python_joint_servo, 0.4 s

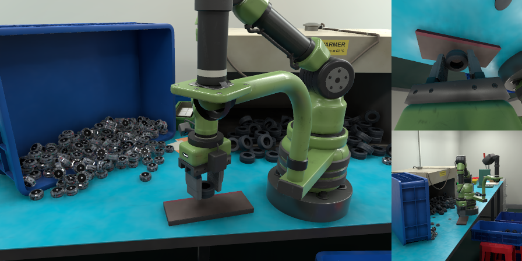R joints -49 48 131 -1 1 64, 155 178 36, 0 0 -100, -25 -97 0, 42. Camera -170 618 374, 58 -73 -36, -78 -63 1
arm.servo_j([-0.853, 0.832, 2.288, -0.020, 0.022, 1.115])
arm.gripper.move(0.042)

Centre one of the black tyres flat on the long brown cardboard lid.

arm.servo_j([-0.880, 0.861, 2.314, 0.023, -0.040, 1.148])
arm.gripper.move(0.033)
